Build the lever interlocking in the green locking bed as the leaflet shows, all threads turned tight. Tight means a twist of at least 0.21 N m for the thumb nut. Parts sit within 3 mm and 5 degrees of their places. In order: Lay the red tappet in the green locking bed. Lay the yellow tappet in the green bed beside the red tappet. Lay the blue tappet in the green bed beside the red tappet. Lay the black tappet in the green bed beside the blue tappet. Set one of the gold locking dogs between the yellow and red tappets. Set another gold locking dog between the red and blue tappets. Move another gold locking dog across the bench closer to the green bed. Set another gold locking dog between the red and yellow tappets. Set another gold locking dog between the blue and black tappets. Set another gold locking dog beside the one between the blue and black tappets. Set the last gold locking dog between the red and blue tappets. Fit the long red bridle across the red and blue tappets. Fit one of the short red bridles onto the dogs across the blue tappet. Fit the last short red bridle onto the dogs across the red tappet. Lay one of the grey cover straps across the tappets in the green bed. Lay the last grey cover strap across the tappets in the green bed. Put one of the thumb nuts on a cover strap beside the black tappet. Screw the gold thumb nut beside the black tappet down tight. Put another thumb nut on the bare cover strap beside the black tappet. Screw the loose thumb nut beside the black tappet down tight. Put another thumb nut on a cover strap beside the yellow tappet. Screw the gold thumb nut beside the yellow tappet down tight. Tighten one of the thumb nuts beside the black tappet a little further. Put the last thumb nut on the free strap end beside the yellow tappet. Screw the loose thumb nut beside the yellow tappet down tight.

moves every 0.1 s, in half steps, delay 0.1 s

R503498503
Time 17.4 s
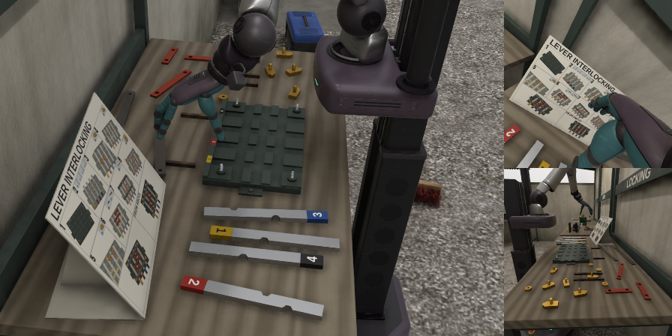C538 R476665489500600500400500501096t515488623i521606624m504606625r487607622l472604602e515571569

hold
Ri501500500r500489501l500498501
Ri502500500m501500500r500458494l502476507
Rm502500500r502437467l506446496
R502498501m502500500r503451448l507440468
Ri501500500l505463455
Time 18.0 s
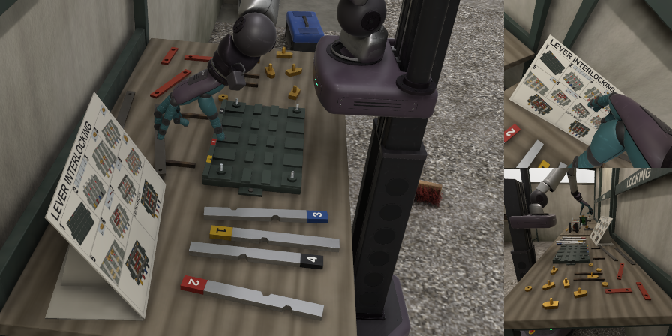C538 R476665489500600500400500501096t515488623i523606624m506606625r489542589l477548596e516571569

Rl501490466
hold
Rt500501500i500499500m500499500r500501495l500501494
R509512495500492500500t500512501i500485501m500488500
R519532482500480500500t500512501i500485501
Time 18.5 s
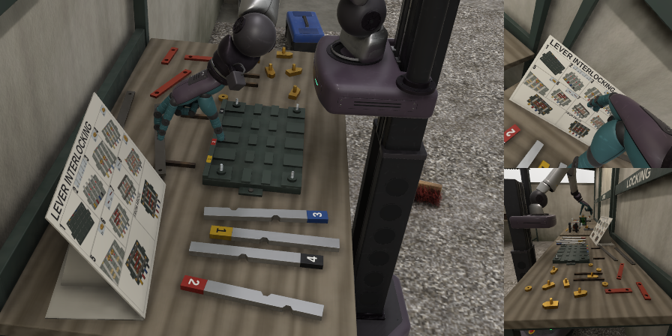C538 R476665489500600500400500501096t515489623i524604625m506605625r490540568l478538561e515571568

R533562465500464500500t500514501i500488500m500488500
R548590447499446502500t500513500i500489500m500488500
R558612434500434500500t500513500i500488500m500488500
R565622428498426499500t500513500i500488500m500488500
R569626426498424499500t500510500i500495500m500489500
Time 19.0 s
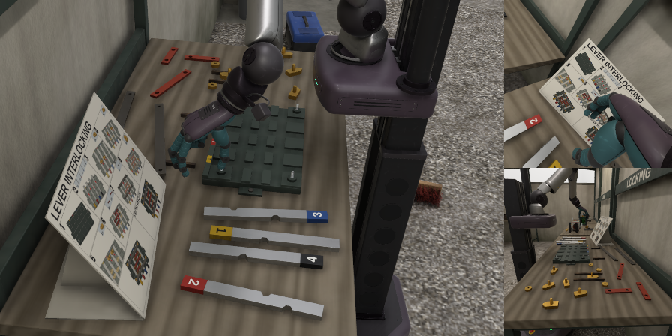C538 R485684478500600501406500465052t515513624i524578625m506582625r490540566l479539560e509579562

R569628424498422499500t500503500i500496500m500495500
R569628424497422501500t500502500m500496500
R570628422497422501500t500503499i500497499m500497499e459606440
R575616417497416501500t501514498i499492499m500492498r500500497l501501498e471602439
R580596409498408499500t500504500i500497500m500497500r500500499l500500499e490588430
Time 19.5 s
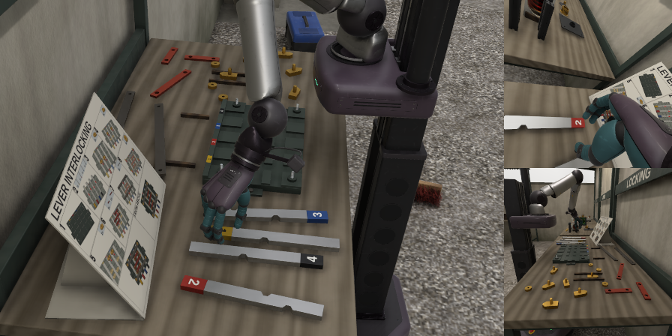C538 R499710461500600501440501420035t515523624i523572625m506572624r490540565l479539559e500599549

R572576418498418499500t500497501i500502501m500502501r500500501l500500501
R550568442497440501500l500500501
R527552468497466501500
hold
R503510497
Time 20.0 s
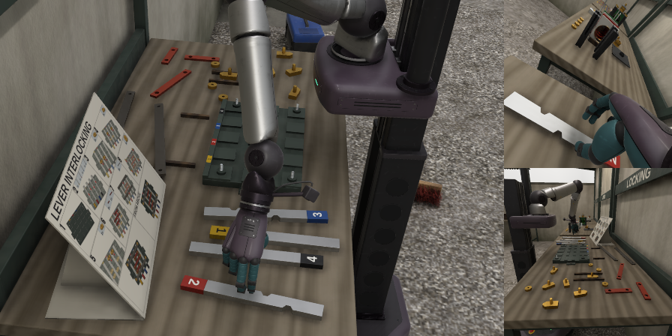C538 R509724450500600500476500403039t515520625i523574626m506574625r490540566l479539559e501609539

hold
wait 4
R503496503
hold
hold
hold
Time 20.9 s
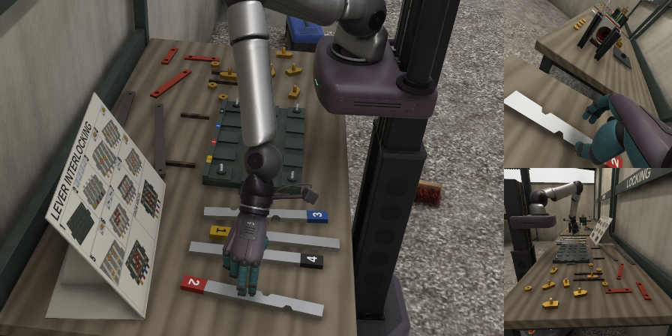C538 R509724450500600500477500403039t515520625i523574626m506574625r490540566l479539559e500610539

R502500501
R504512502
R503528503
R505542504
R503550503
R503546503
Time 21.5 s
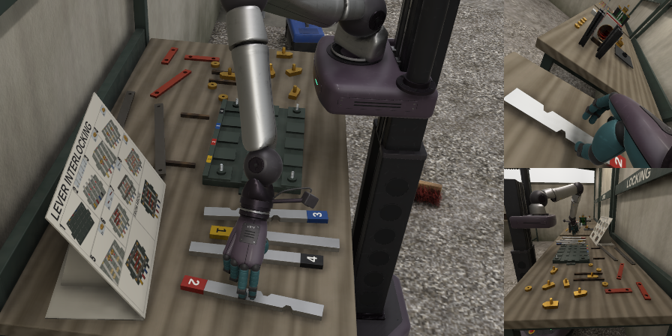C538 R509729450500600500477500403039t515520625i523574626m506574625r490540566l479539559e499616539

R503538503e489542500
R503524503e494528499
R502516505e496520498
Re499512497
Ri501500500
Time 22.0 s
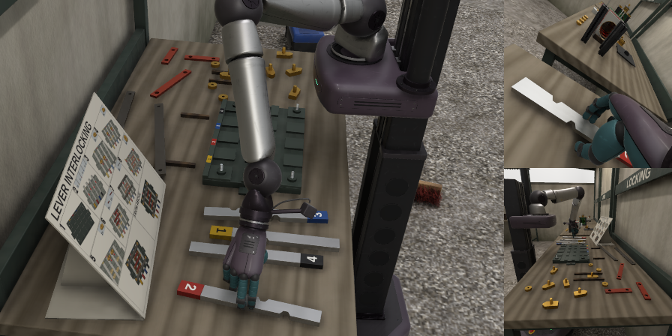C538 R509733449500600498477498403041t515520625i523575626m506576625r490540566l479539559e497621539

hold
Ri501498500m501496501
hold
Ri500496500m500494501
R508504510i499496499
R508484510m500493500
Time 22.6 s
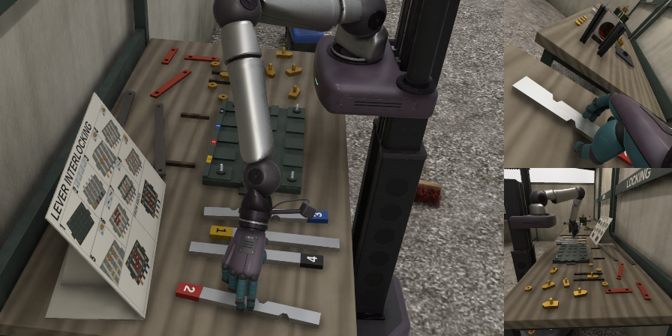C538 R508733449499600498476497403042t515519625i524576626m507578626r490540566l479539559e497621540

R507462510m500492500
R507444510i500496500m500491499e522436495
R504442506i500500501m500497499e521440498
Ri500501501m500503500e514464498
Ri500502500m500504500
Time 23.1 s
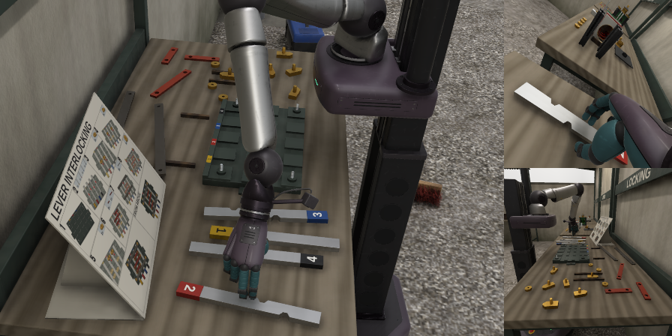C538 R509726450500600499476499403037t515519625i524573625m507570625r490540566l479539559e499613540

hold
hold
hold
R499510493
R495522482
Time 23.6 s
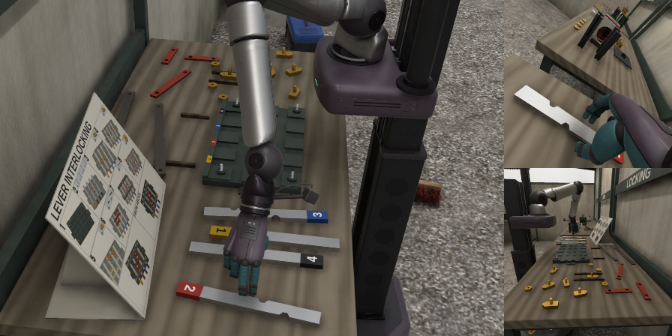C538 R509725450500600500477500403040t515520625i524574625m507574626r490540566l479539559e500611539

R491540476
R492548479
R495548487
R498540495
R500524500
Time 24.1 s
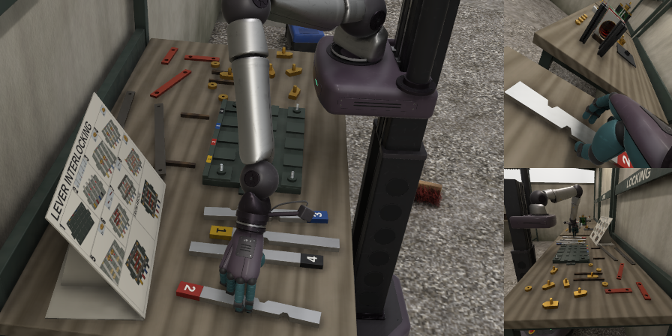C538 R508734446500600500477500403040t515520625i524575625m507574626r490540566l479539559e501619535

hold
hold
hold
hold
Rt500506500i500495500m500494500
hold
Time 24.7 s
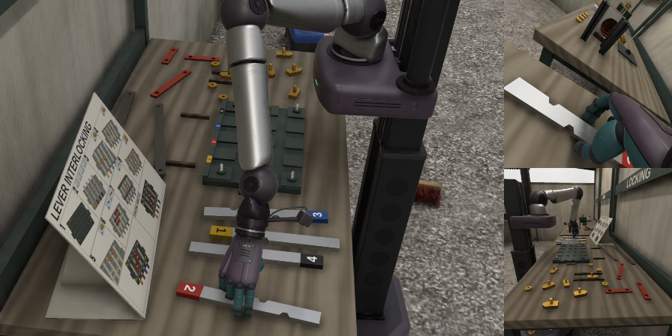C538 R507735446500600500477500403037t515521625i524573625m507573626r490540566l479539559e500620535

Rt500506500i500495500m500494500
Rt500505500i500495500m500494500
Rt500500499i500495500m500494500
Ri500495500m500500499
Rt500509498i500498499m499496498r500500499
Rt501520495i499494498m499491496r500500497l500500498
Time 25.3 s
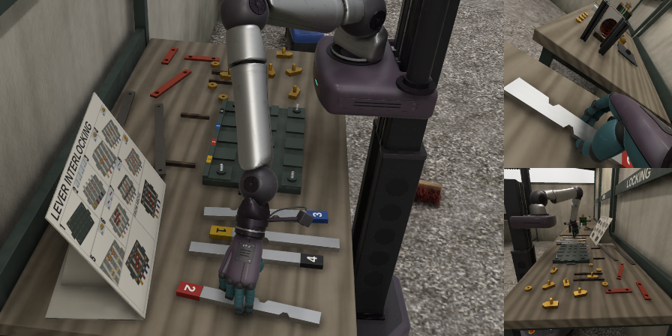C538 R507735445500600500477500403027t515525624i524566626m506567626r490540566l479539559e500620535

Rt503529491i498489496m499486495l501500497
R502498501t503529490i498486496m499485494r500500497
R502484501502502501500r500500497l501501497e505486498
R502460501r500500497
R501430513500508500500m500485494r500500497l500500498
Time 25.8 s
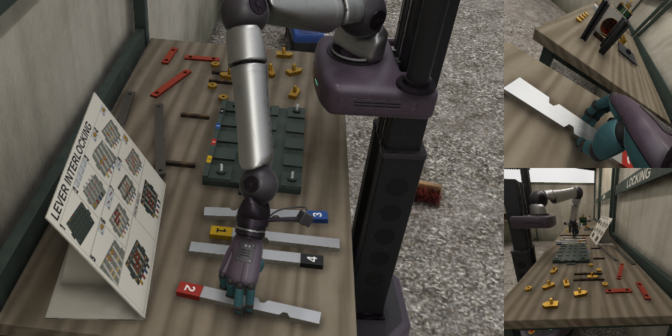C538 R507734446500600501476501403024t515527624i524566625m506566626r490540561l479540555e501619535

R501400531499520502500r500500497l500500498
R500394564500540500500
R501414595500560500500r500501497l500501498e484440565
R499446618500574500500e480462563
R498472626499582502500
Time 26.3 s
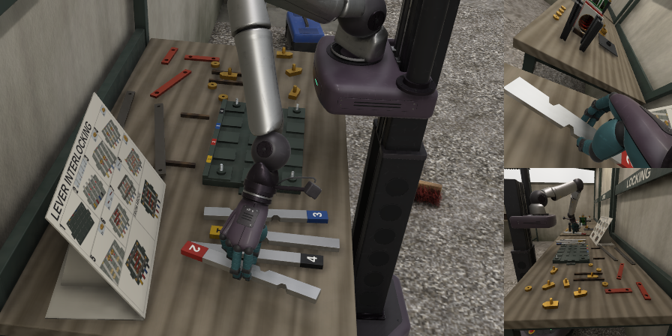C538 R507718459501600501449501414024t515527624i524566625m506566626r491541557l479541552e498605546

R496484625499584502500r499501499l500501499
R497490624499584502500
R498492626502582501500e495494520
R497494628502582501500r500502499
R497494628502582501500
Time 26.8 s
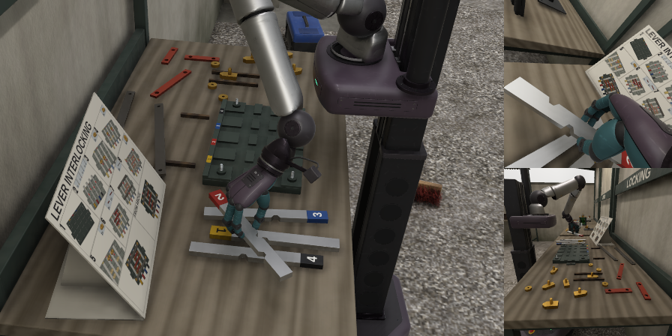C538 R506717484500600500409500458024t515527624i524566625m506566626r490542556l478542551e496603552

R497494628502584501500
R497496628502584501500
R497496628502584501500e489508526
R499496629502584501500
R499496629502584501500
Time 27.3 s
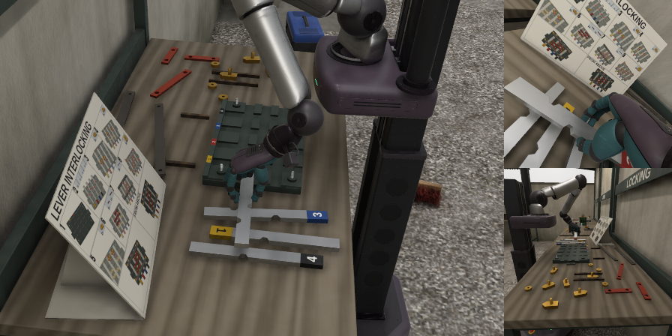C538 R505717508500600499400500510024t515527624i524566625m506566626r490543556l478542551e495602556

R499494629502584501500
R499494629503584499500
R502494628501584498500
R506496628501584498500e484504574
R520496627500582500500e487506578
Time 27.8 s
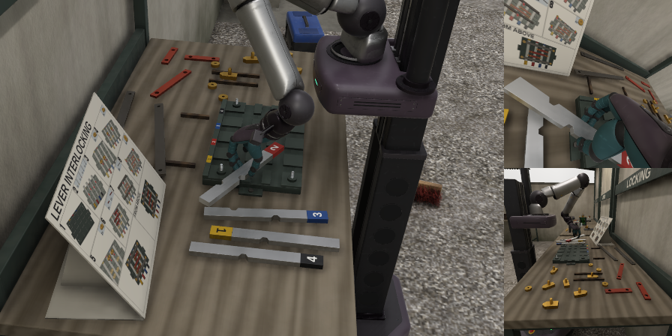C538 R505716536500600499427500569024t515527624i524566625m506566626r490543556l478542551e491603570

R537496626502582501500
R555494626502582501500
R569492625503582499500
R576498624501582498500
R577506620501580498500
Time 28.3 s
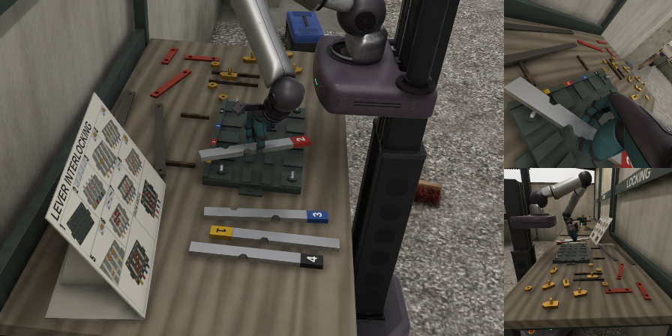C538 R515717562500600500478500598024t515527624i524566625m506566626r490543556l478542551e490603586

R565522599500566500500e498526578
R545540566500544500500
R526542536500524500500
R510528516
hold
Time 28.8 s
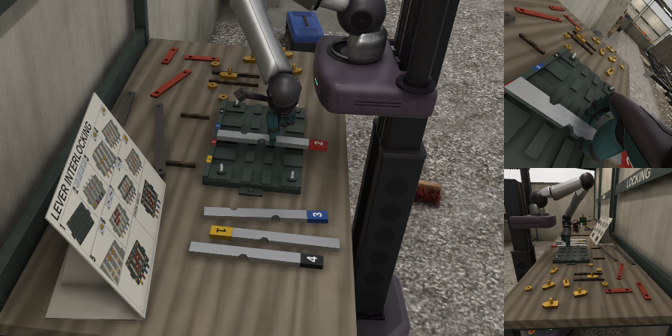C538 R524724575500600500510500600024t516527624i524566625m506566626r490543556l478542551e488610596

hold
hold
R502502501500498500500
R500510500498496499500
R498514499
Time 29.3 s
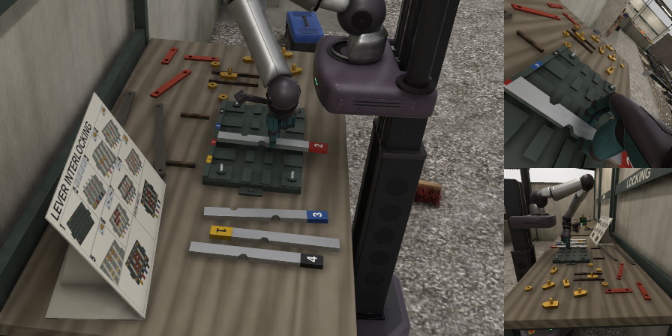C538 R524726576500600500509500600024t516527624i524566625m506566626r490543556l478542551e487611595

R497512501
R500510500498498499500
R500510500
R502506501
hold
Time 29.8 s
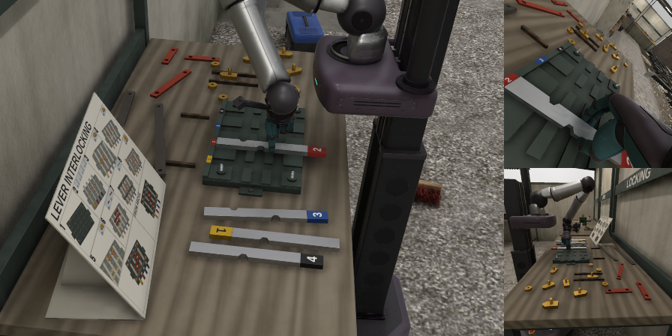C538 R523729575501600499508501600024t516527624i524566625m506566626r490543556l478542551e486614594

hold
hold
R502502501t500515496i499493498m500493497
Rt500501500i499500500m500499500
Rt500498500i500502500m500502500
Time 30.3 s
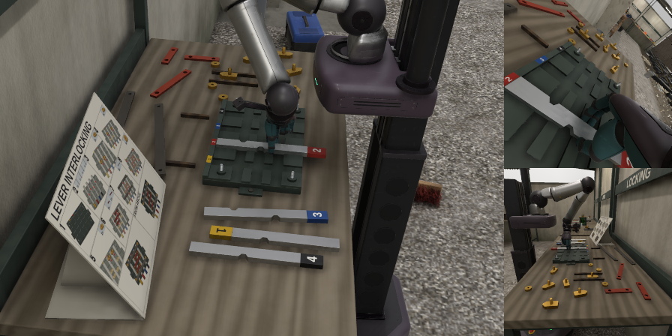C538 R523729575500600499507500600025t516526625i524567625m507566626r490543556l478542551e486614594

Rt500496500i500504500m500504500
R502502501t500492500i500509500m500509500r500499502l500499501
Ri500509500m500509500r500496504l500499504
Rt499493500i500509500m500508500r500499505l500499503
Rr500499503l501499505
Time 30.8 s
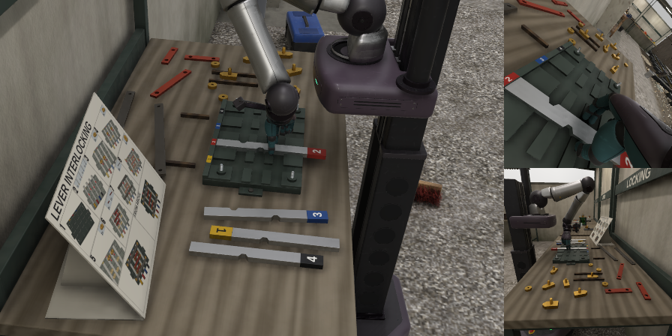C538 R523729575500600499507501600043t515518625i523576625m507576625r490541560l478540554e486614594

R502488501m499503500r500501504l500500503
R503462499t500501500i500499500m499500500r500499505l501499504
R502442477502500501500t501511499i500496500m500496499
R501434439t501521496i499491499m500490498r500500499l501500499
R501446395502502501500t500504500i500498500m500498500r500500501l500500501e501484435
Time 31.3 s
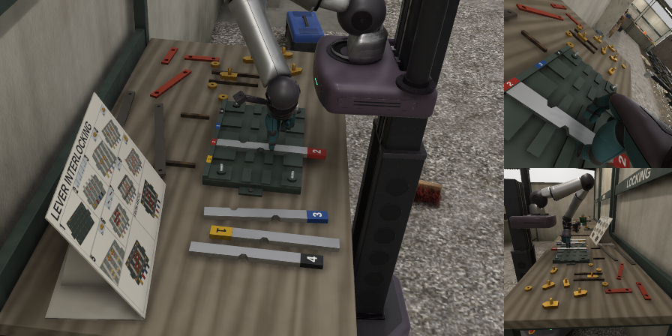C538 R523722572500600500508500600032t516527623i523574625m506573624r490540565l479539558e488608593

R502468363t499493501e494512407
R503486343e491534388
R504496335e496542378
R505498333e503542376
R504498335e510542380
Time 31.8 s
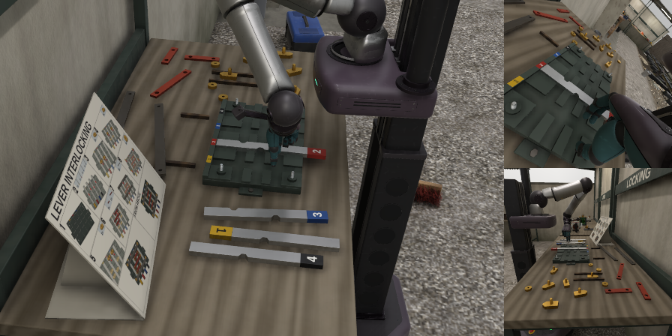C538 R523718544500600501509499600039t515520624i523574625m506574625r490540566l479539560e487611576

R504498335
R504500335497502501500
R503502337
R502504339
R503516366
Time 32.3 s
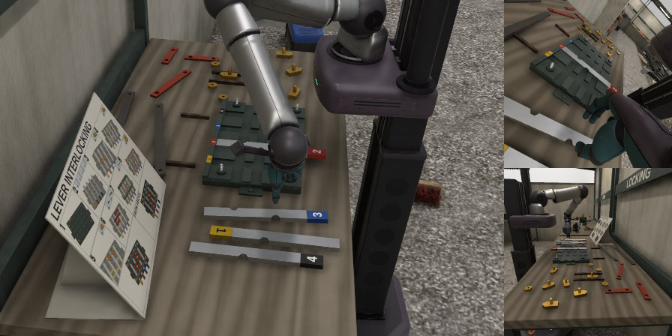C538 R523718506500600501510499600039t514520624i523574625m506574625r490540566l479539560e493621546

R502536407
R502542452
R501532483
hold
hold
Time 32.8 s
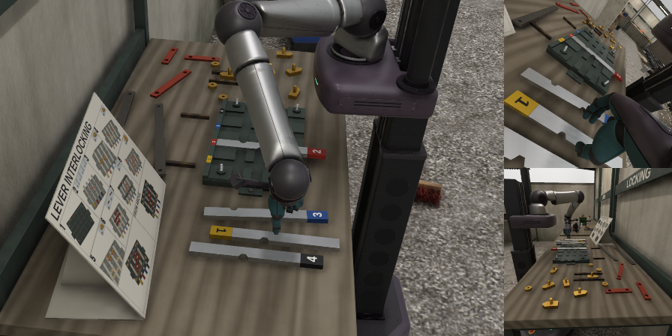C538 R523724494500600500510500600039t514520624i523574625m506574625r490540566l479539560e498628536

R502498501500502500500
hold
R501498503
R501502503
R501522503
R501544503
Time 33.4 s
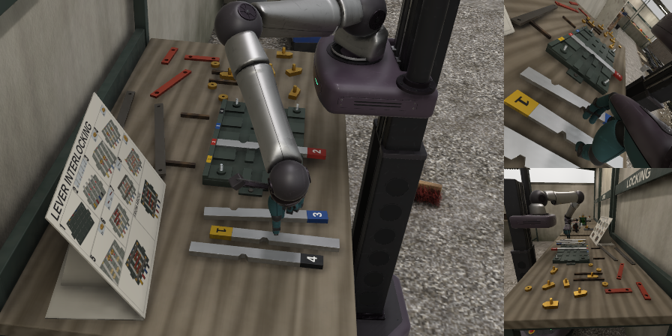C538 R523725494500600500510500599039t514520624i523574625m506574625r490540566l479539560e498629536

R501558503
R501556503
R501538503
hold
R501506503
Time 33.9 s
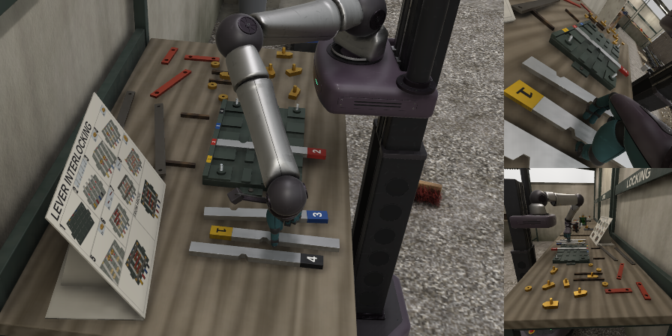C538 R523735494500600500510500599039t514520624i523574625m506574625r490540566l479539560e498635534

hold
hold
hold
Rt501505500i500496500m500496500
hold
Rt500505500i500496500m500496500
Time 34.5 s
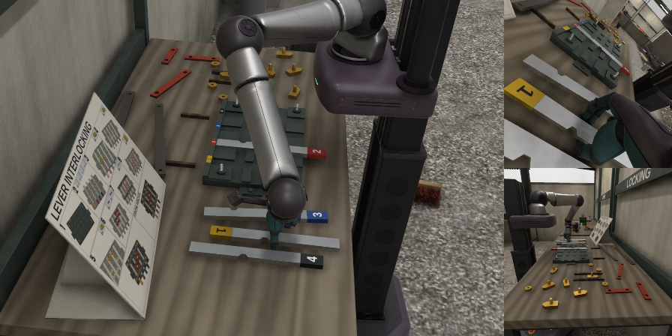C538 R523735494500600500510500599035t515522624i523572625m506572625r490540566l479539560e498635534

Rt500504500i500496500m500496500
Rt500499500i500496500m500496500
Ri500496500m500496500
Ri500498500m500501500
R502498501t501511498i500496499m500496499r500500499l500500499
Rt502522494i499492497m500492496r500500497l501500497
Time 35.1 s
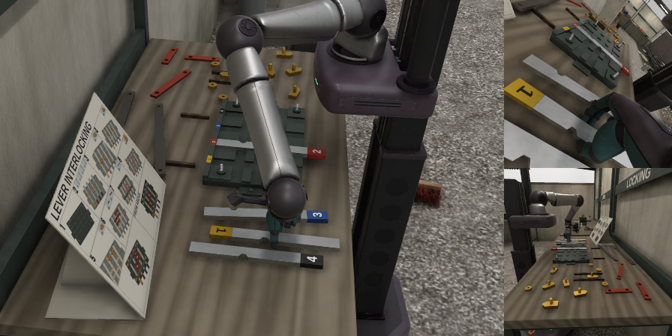C538 R523735494500600500510500599027t515525624i524567625m506568625r490540566l478539560e498635534

Rt503529490i498487496m500487495
R501484503t502527491r500500497l501501497
R501460503i498486496r500500497
R495430511499488502500r500500497l500500498
R483402523499468502500i499486496m499487495r500500497l500500498
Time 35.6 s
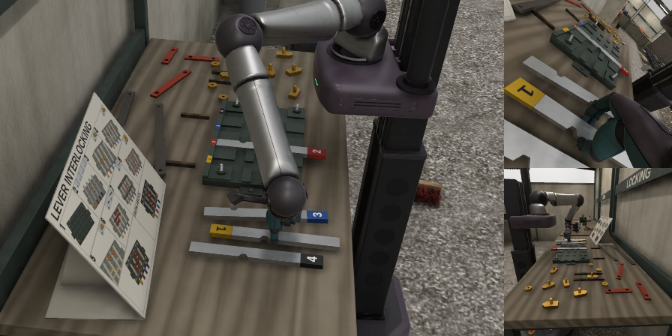C538 R522731494500600500509500600024t515527624i523567625m506567625r490540561l479540555e498632535

R470396541500446500500e487418538
R457416553500428500500r500501497l500501498
R451446559500418500500
R449470560502414501500
R451484559502414501500r499501499l500501498
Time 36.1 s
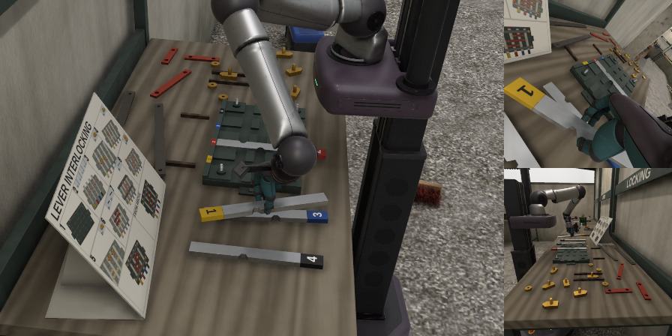C538 R514717504500600499462501592024t515527624i524566625m506567625r490541557l479541553e495617545

R451492559502416501500
R453494560500418500500
R453494560500418500500r500501499
R453492560500418500500
R454492558501418503500e493454580
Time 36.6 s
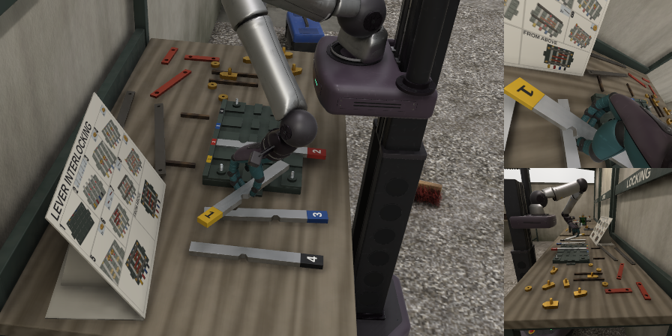C538 R505717515500600500419501559024t515527624i524566625m506567625r490542556l478542551e493609555

R459492558499418502500e499454585
R465494559499416502500e503454591
R477494560500416500500e509452592
R495492559500416500500e512456591
R513492559500418500500e514462590
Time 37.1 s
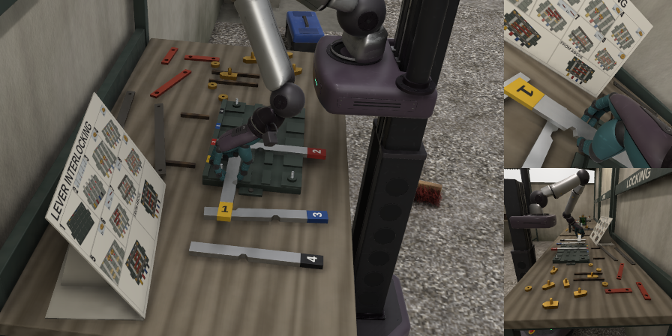C538 R496717527500600500400500498024t515527624i524566625m506567625r490542556l478542551e493597576

R527492556500418500500e516468591
R540494557500418500500e519474594
R549492557500416500500e525478597
R555492558500416500500e528480603
R558492557500416500500e536482606
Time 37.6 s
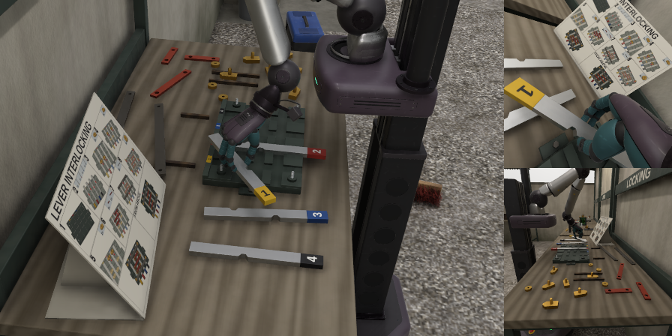C538 R504717539500600501419500442024t515527624i524566625m506567625r490542556l478542551e496592596

R558492557498418499500e542486611
R560494556498418499500e549490614
R561498558498416499500e554500619
R563506559500414500500e554518623
R553522552500424500500e540540610
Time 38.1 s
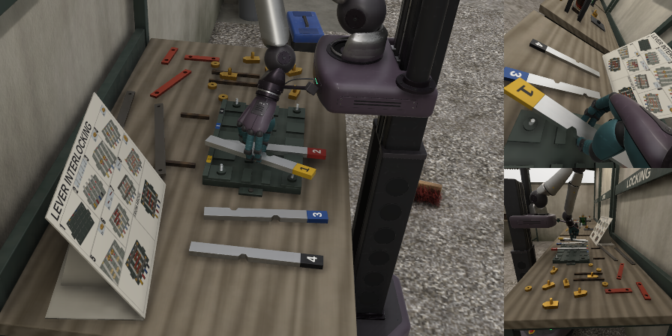C538 R516718550500600500465500406024t515527624i524566625m506567625r490542556l478542551e504591619

R537540539500446500500e513560578
R521542522498468499500e496560542
R509528509e493540516
Re498516505
R504498500
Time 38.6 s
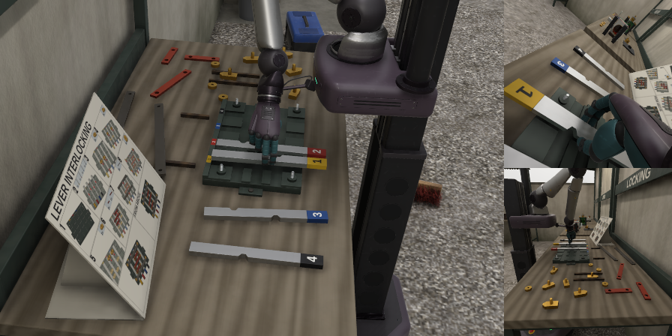C538 R521725555500600499490499400024t515527624i524566625m506567625r490542556l478542551e505600630

hold
hold
hold
hold
R503494499t504527491r500501500
hold
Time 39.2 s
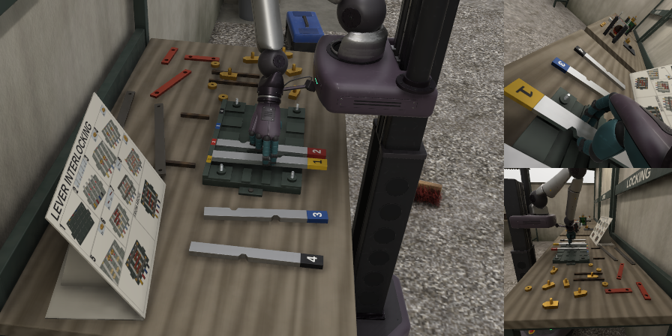C538 R521725555500600499490499401024t515527624i524566625m506567625r490542556l478542551e505600630

R503496499
hold
hold
hold
R503500499502498501500
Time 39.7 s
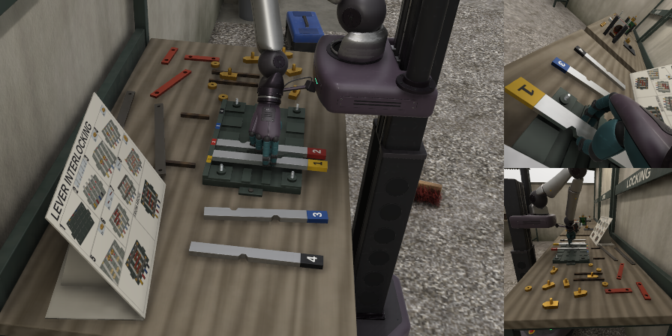C538 R521725555500600499490499401024t516527624i524566625m506566625r490543556l478542551e504600629

R503506499502496501500
R501510498
R500510500
R499510502
R499508502
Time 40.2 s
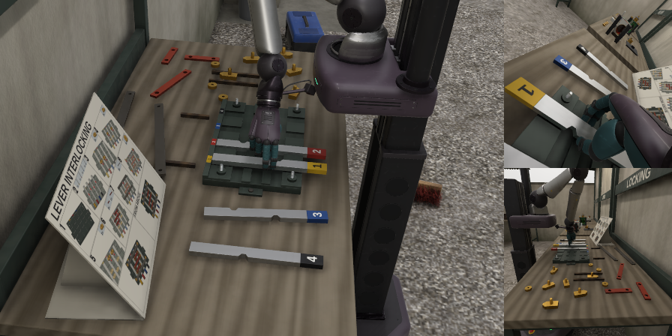C538 R521728555500600500492500400024t516527624i524566625m506566625r490543556l478542551e502603628

R502504501
R503500499
hold
Rt502527490
hold
hold
